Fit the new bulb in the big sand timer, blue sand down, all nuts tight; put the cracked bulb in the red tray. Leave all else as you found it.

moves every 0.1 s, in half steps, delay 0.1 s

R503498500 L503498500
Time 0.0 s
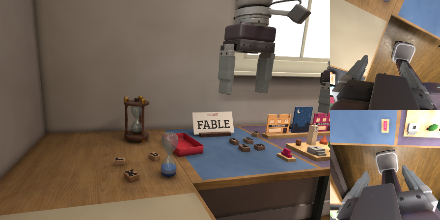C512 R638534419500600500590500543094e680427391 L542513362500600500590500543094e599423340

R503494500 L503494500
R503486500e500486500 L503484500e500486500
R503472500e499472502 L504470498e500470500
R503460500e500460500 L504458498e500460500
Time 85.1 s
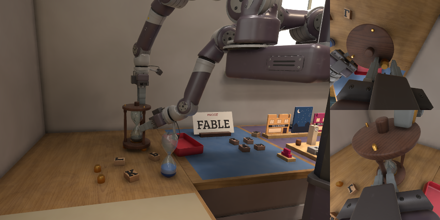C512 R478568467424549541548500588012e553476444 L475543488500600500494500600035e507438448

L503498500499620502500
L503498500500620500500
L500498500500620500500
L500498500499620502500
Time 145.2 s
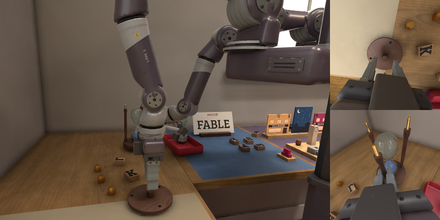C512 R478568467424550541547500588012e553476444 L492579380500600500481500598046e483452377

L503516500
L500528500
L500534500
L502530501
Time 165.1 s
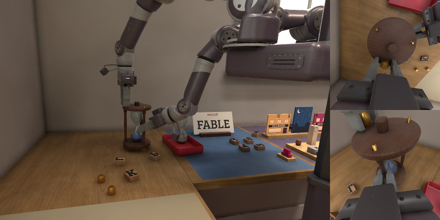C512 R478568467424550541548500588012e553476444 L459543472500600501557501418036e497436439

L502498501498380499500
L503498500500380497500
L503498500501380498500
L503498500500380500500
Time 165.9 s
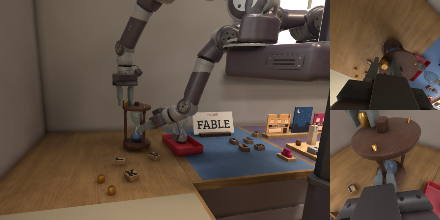C512 R478568467424550541547500588012e553476444 L459543473500600500568500573036e497437439

L503496500500380500500
L503498500500380500500
L503498500501380498500
L503498500501382498500
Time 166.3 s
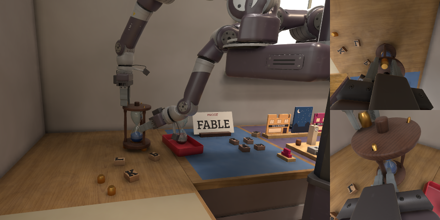C512 R478568467424550541547500588012e553476444 L459543473500600500485500599036e497436439

L503498500500378500500
L503498500500380500500
L503498500501382498500
L503498500501380498500
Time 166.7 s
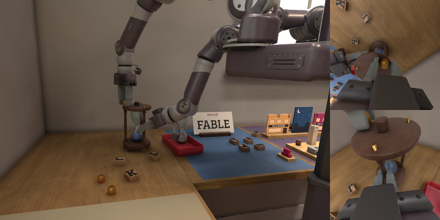C512 R478568467424550541547500588012e553476444 L459543473500600500413500550036e497437439

L503498500500380500500
L503498500500382500500
L503498500500386500500
L503498500500414500500
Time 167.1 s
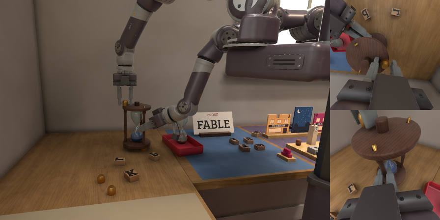C512 R478568467424550541547500588012e553476444 L459543473500600501407500465036e497437439

L503498500500448500486
L503496500500476500500
Le491496506
hold
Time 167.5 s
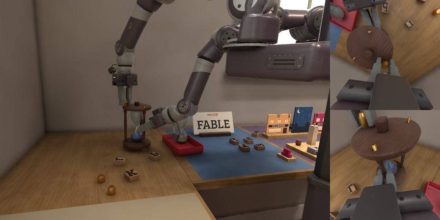C512 R478568467424550541547500588012e553476444 L459543472500600500424500435024e497436439

hold
hold
hold
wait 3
L503494500500550500500
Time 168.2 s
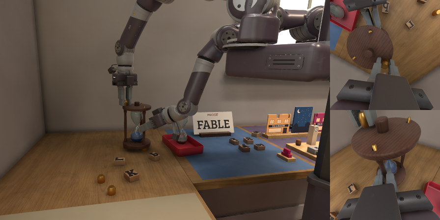C512 R478568467424550541548500588012e553476444 L459543472500600500424500435024e497436439

L503494500500600500500
L503494500500618500500
L503494500500618503500
L503494500500620503500
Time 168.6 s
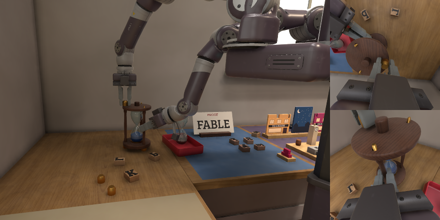C512 R478568467424550541547500588012e553476444 L459543472500600500400500509024e497436439

L503496500499622502500
L502496501500620500500
L503496500500620500500
L503494500500620503500
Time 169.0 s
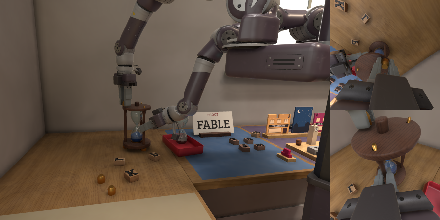C512 R478568467424550541548500588012e553476444 L459543472500600500446500584024e497437439

L503494500500620503500
L503496500499620502500
L503496500500620500500
L503496500500620500500
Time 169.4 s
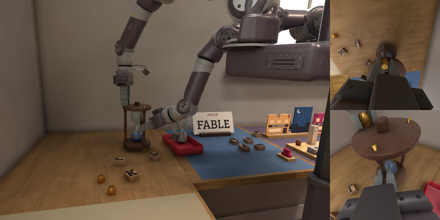C512 R478568467424550541548500588012e553476444 L459543472500600501531499595024e497437439

L503496500499622502500
L503496500500620503500
L503496500500620503500
L503496500499620502500
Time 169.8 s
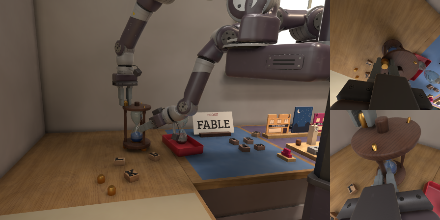C512 R478568467424550541548500588012e553476444 L459543473500600501594500534024e497436439

L503496500499620502500
L503496500499620502500
L503496500500620503500
L503496500500620503500
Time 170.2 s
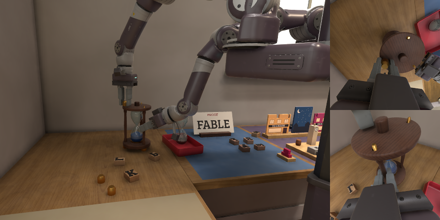C512 R478568467424550541548500588012e553476444 L459543473500600500586500448024e497437439

L503496500500620503500
L503496500500620503500
L503496500500620503500
L503496500500620503500
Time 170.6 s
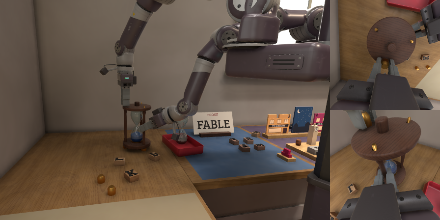C512 R478568467424550541548500588012e553476444 L459543472500600500513500401024e497437439

L503496500502614501500
L503496500500584500500
L503496500500550500512
L504496501502524501500
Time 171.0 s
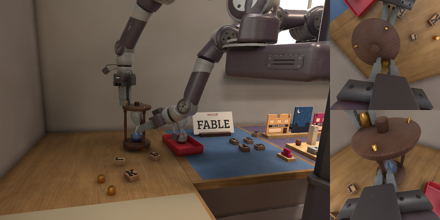C512 R478568467424550541548500588012e553476444 L459543472500600500451500413030e497437439

hold
L503498500
L500498500500490500500
L500498500500450500500
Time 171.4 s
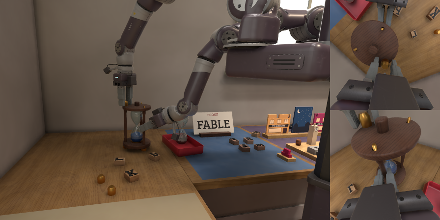C512 R478568467424550541548500588012e553476444 L459543473500600501450501413036e497437439

L503498500500406500500
L506496499498384499500
L503496500498380499500
L502498501500380500500
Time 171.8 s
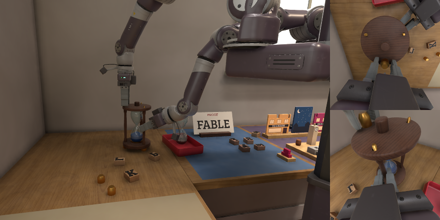C512 R478568467424550541548500588012e553476444 L459542473500600500527500404036e497437439

L503500500500380500500
L504498498501380498500
L503498500501382498500
L503498500500380500500
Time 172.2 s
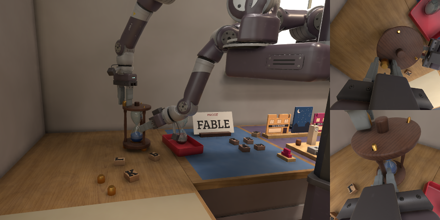C512 R478568467424550541547500588012e553476444 L459542473500600501592500460036e497437439

L503498500500380500500
L503496500501380498500
L503496500501378498500
L503498500500382500500
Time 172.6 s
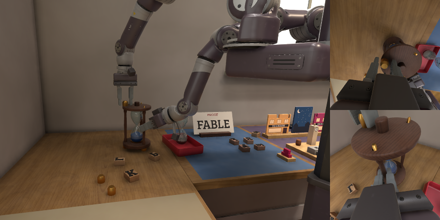C512 R478568467424550541547500588012e553476444 L459542472500600501588500547036e498436439

L503498500498380499500
L502498501501380498500
L503498500501380498500
L503498500501380498500
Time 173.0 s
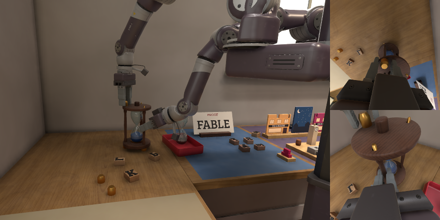C512 R478568467424550541547500588012e553476444 L459542473500600500518500598036e497437439

L503498500500380500500
L503498500500382500500
L503498500500380500500
L503498500501380498500
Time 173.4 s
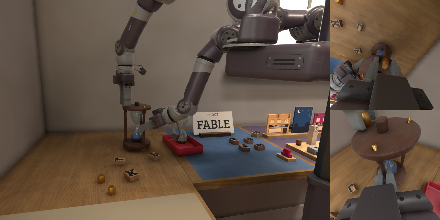C512 R478568467424550541547500588012e553476444 L459542473500600500435500576036e498437439

L503498500501378498500
L503496500500380500500
L503498500500380500500
L503498500500380500500
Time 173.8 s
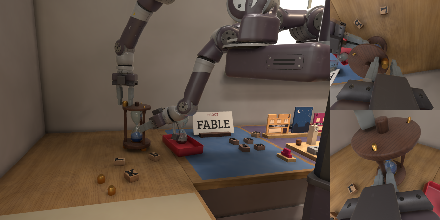C512 R478568467424550541547500588012e553476444 L459542473500600500400500496036e498437439

L503498500500386500500
L502498501500414500500
L503498500500448500486
L503498500500476500500
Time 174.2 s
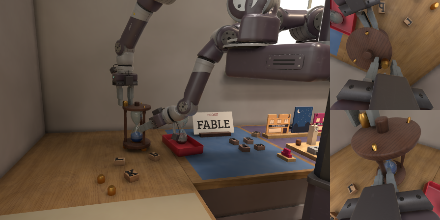C512 R478568467424550541547500588012e553476444 L459543473500600500422500437033e498437439

hold
hold
hold
hold
L504498501500502500497
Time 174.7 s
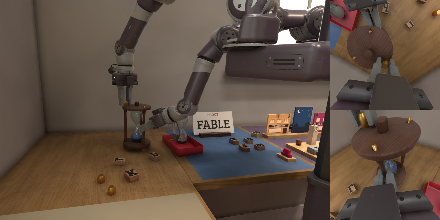C512 R478568467424550541547500588012e553476444 L459542472500600500424500435024e498437439

L504498501500510500500
L504498501500550500500
L503498500500594500500
L503498500500616500500
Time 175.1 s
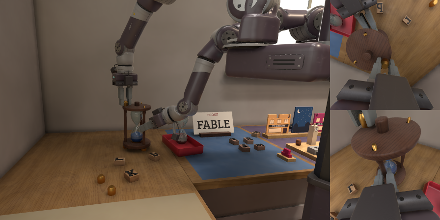C512 R478568467424550541548500588012e553476444 L459542472500600500406500466024e498437439

L503498500500620503500
L503498500500620503500
L503498500499620502500
Re498502499 L503498500499620502500e495498504
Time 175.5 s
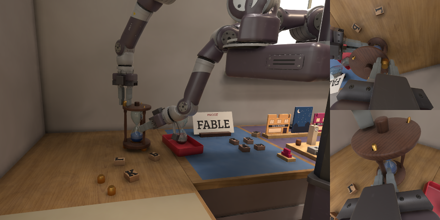C512 R478568467424550541548500588012e553476444 L459543472500600500415500552024e498437439

L503498500500620500500
L503498500500620500500
L503498500500620503500
L504498501500620503500
